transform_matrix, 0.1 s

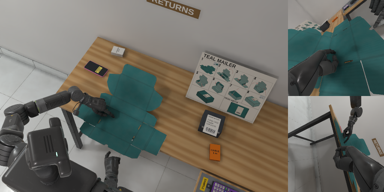R 276 -80 770, 55 -13 -83, 61 74 29, 0, tips 33 78 95, 28 110 121, 5 40 64, -10 38 59, -22 38 55. L 488 125 796, 7 -13 -99, -34 93 -14, 0, tips 32 -78 95, 30 -118 118, 5 -40 64, -10 -38 59, -22 -38 54. Base. Camera -139 -363 2257, 49 19 -85, 43 -90 5
right matrix: -0.571 0.611 0.549 0.276 0.666 0.735 -0.126 -0.080 -0.480 0.294 -0.827 0.770; gripper: 0.000; thumb: 0.033 0.078 0.095; index: 0.028 0.110 0.121; middle: 0.005 0.040 0.064; ring: -0.010 0.038 0.059; little: -0.022 0.038 0.055
left matrix: -0.938 -0.341 0.067 0.488 -0.347 0.929 -0.129 0.125 -0.018 -0.144 -0.989 0.796; gripper: 0.000; thumb: 0.032 -0.078 0.095; index: 0.030 -0.118 0.118; middle: 0.005 -0.040 0.064; ring: -0.010 -0.038 0.059; little: -0.022 -0.038 0.054
base: 0.000 0.000 0.000

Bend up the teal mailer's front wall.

right matrix: -0.571 0.611 0.548 0.279 0.666 0.736 -0.126 -0.080 -0.480 0.293 -0.827 0.770; index: 0.029 0.110 0.121; ring: -0.010 0.037 0.059
left matrix: -0.938 -0.342 0.055 0.486 -0.346 0.933 -0.096 0.126 -0.018 -0.109 -0.994 0.788; index: 0.028 -0.103 0.124; little: -0.022 -0.037 0.055
